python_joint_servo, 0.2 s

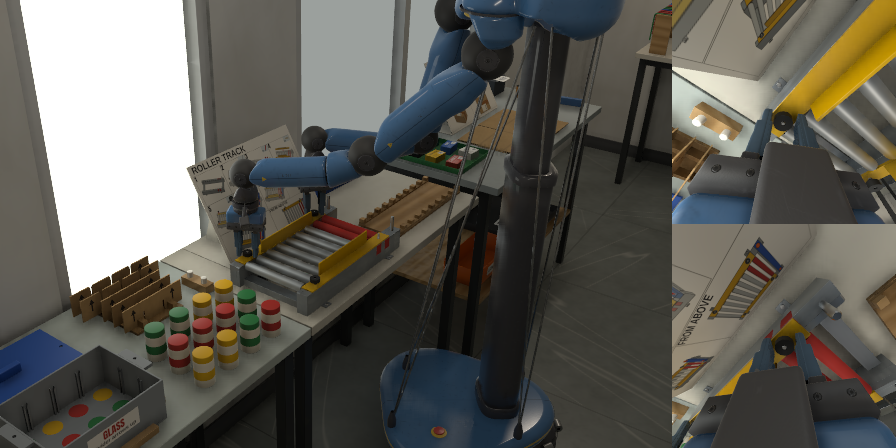R joints -14 6 95 0 -100 88, 461 -121 82, 0 0 -100, -96 -28 0, 32. L joints -10 38 45 0 -83 -87, 636 115 82, 0 0 -100, -99 13 0, 32. Torso joints 777. Base. Camera 454 1848 1081, -3 -88 -47, -100 2 2
right.servo_j([-0.243, 0.100, 1.656, -0.002, -1.753, 1.531])
right.gripper.move(0.032)
left.servo_j([-0.179, 0.667, 0.787, 0.001, -1.450, -1.526])
left.gripper.move(0.032)
torso.move(0.777)
base.move(0.000, 0.000, 0.000)

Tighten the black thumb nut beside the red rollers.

right.servo_j([-0.243, 0.104, 1.649, 0.000, -1.759, 1.029])
left.servo_j([-0.179, 0.669, 0.782, 0.000, -1.448, -1.020])
